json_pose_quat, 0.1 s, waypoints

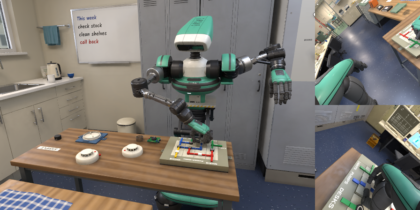R 512 79 832, -3 4 -100, -2 100 4, 4, tips 18 33 106, 18 59 108, 7 45 63, -10 42 56, -22 42 51. L 374 401 1035, 0 1 -100, -100 1 0, 96, tips 15 12 123, 21 -106 124, 4 -106 125, -13 -107 122, -28 -104 102. Base. Camera 1414 120 1287, -92 -26 -28, -26 96 -3
{"right": {"position": [0.512, 0.079, 0.832], "rotation": [0.014, 0.009, -1.000, -0.019], "gripper": 0.004, "thumb": [0.018, 0.033, 0.106], "index": [0.018, 0.059, 0.108], "middle": [0.007, 0.045, 0.063], "ring": [-0.010, 0.042, 0.056], "little": [-0.022, 0.042, 0.051]}, "left": {"position": [0.374, 0.401, 1.035], "rotation": [0.004, -0.705, 0.709, 0.003], "gripper": 0.096, "thumb": [0.015, 0.012, 0.123], "index": [0.021, -0.106, 0.124], "middle": [0.004, -0.106, 0.125], "ring": [-0.013, -0.107, 0.122], "little": [-0.028, -0.104, 0.102]}, "base": [0.000, 0.000, 0.000]}

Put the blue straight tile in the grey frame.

{"right": {"position": [0.512, 0.078, 0.826], "rotation": [0.015, 0.009, -1.000, -0.002], "gripper": 0.000, "thumb": [0.018, 0.036, 0.104], "index": [0.019, 0.052, 0.104], "ring": [-0.011, 0.043, 0.056], "little": [-0.021, 0.041, 0.051]}, "left": {"position": [0.375, 0.402, 1.035], "rotation": [0.000, -0.707, 0.707, 0.000]}}
